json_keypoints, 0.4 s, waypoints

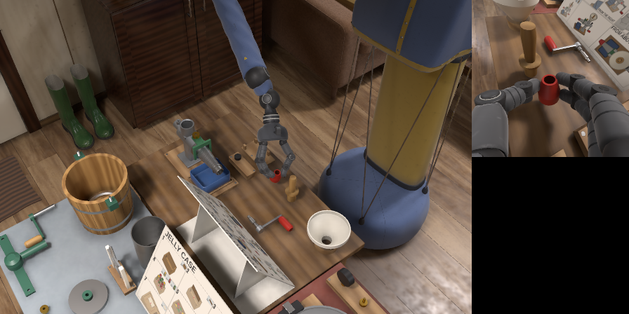R 688 -21 74, 47 63 -62, 84 -53 10, 25, tips 0 -27 176, 15 17 177, -15 25 177. Base. Camera 1586 859 1621, -41 -51 -76, -75 66 -3
{"arm": {"points": [632.2, -97.2, 148.2, 669.1, -9.3, 71.9, 707.4, -33.2, 76.3], "thumb": [0.0, -26.7, 175.8], "index": [15.2, 17.1, 177.4], "middle": [-15.2, 25.2, 177.3]}, "base": [0.0, 0.0, 0.000]}

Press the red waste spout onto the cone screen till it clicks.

{"arm": {"points": [685.3, -88.0, 189.6, 714.2, -26.5, 89.5, 741.1, -39.8, 93.7], "thumb": [0.0, 2.2, 163.8], "index": [15.2, -5.8, 167.5], "middle": [-15.2, 2.3, 169.3]}}
